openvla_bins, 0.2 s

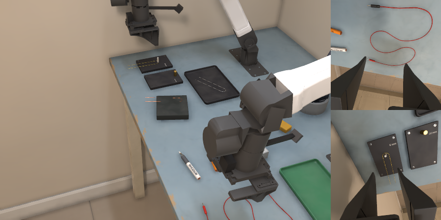R -37 -253 1320, 3 76 65, 26 62 -74, 45. L 190 164 816, -10 75 66, 34 65 -69, 75. Camera 771, -1 -76 -65

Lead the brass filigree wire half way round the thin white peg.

done
